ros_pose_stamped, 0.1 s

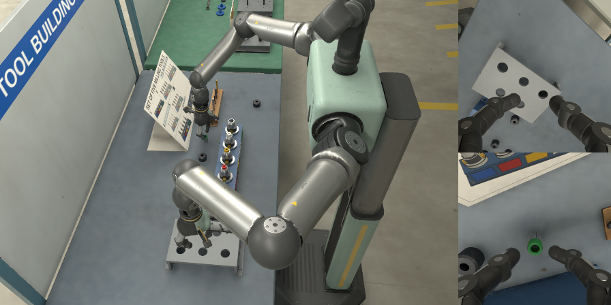R 544 -332 57, 1 1 -100, -28 -96 -1, 32, tips 0 -26 145, 23 100 131, 0 24 147, -23 103 129. L 452 350 315, 1 0 -100, 85 52 1, 32, tips 0 26 145, 23 -103 129, 0 -24 146, -23 -102 129. Base. Camera 259 891 1346, 9 -65 -75, -99 -9 -5
right_pose: {position: {x: 0.5441, y: -0.3323, z: 0.0568}, orientation: {x: -0.990, y: 0.141, z: -0.002, w: 0.004}}
right_gripper: {position: 0.0318}
right_thumb: {thumb_x: 0.0000, thumb_y: -0.0258, thumb_z: 0.1452}
right_index: {index_x: 0.0230, index_y: 0.1003, index_z: 0.1312}
right_middle: {middle_x: 0.0000, middle_y: 0.0237, middle_z: 0.1471}
right_ring: {ring_x: -0.0230, ring_y: 0.1027, ring_z: 0.1291}
left_pose: {position: {x: 0.4524, y: 0.3503, z: 0.3150}, orientation: {x: 0.489, y: 0.872, z: 0.001, w: 0.004}}
left_gripper: {position: 0.0318}
left_thumb: {thumb_x: 0.0000, thumb_y: 0.0259, thumb_z: 0.1450}
left_index: {index_x: 0.0230, index_y: -0.1029, index_z: 0.1287}
left_middle: {middle_x: 0.0000, middle_y: -0.0236, middle_z: 0.1464}
left_ring: {ring_x: -0.0230, ring_y: -0.1022, ring_z: 0.1294}
base: {forward: 0.0000, left: 0.0000, turn_left: 0.000}

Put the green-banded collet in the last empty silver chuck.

right_pose: {position: {x: 0.5428, y: -0.3339, z: 0.0431}, orientation: {x: -0.991, y: 0.137, z: -0.002, w: 0.004}}
right_gripper: {position: 0.0320}
right_thumb: {thumb_x: 0.0000, thumb_y: -0.0262, thumb_z: 0.1451}
right_index: {index_x: 0.0230, index_y: 0.1031, index_z: 0.1286}
right_middle: {middle_x: 0.0000, middle_y: 0.0238, middle_z: 0.1471}
right_ring: {ring_x: -0.0230, ring_y: 0.1018, ring_z: 0.1289}
left_pose: {position: {x: 0.4524, y: 0.3501, z: 0.3152}, orientation: {x: 0.489, y: 0.872, z: 0.001, w: 0.005}}
left_gripper: {position: 0.0323}
left_thumb: {thumb_x: 0.0000, thumb_y: 0.0258, thumb_z: 0.1450}
left_index: {index_x: 0.0230, index_y: -0.1033, index_z: 0.1282}
left_middle: {middle_x: 0.0000, middle_y: -0.0237, middle_z: 0.1464}
base: {forward: 0.0000, left: 0.0002, turn_left: 0.000}
